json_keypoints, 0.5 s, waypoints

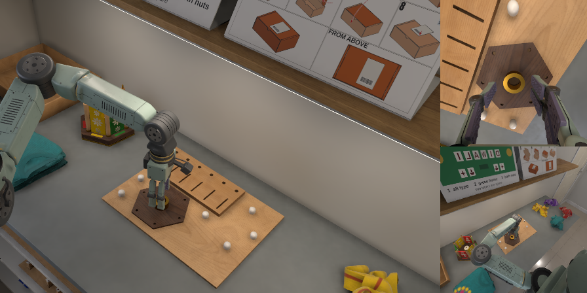R 623 -174 61, 0 0 -100, -92 -39 0, 64. Base. Camera -28 -775 1025, 63 41 -66, 61 -79 9
{"arm": {"points": [622.5, -174.6, 181.4, 661.3, -157.9, 61.6, 584.4, -190.6, 61.3]}, "base": [0.0, 0.0, 0.000]}

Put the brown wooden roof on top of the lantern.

{"arm": {"points": [622.6, -174.6, 153.6, 661.3, -157.9, 33.7, 584.4, -190.6, 33.4]}, "base": [0.1, 0.0, 0.000]}
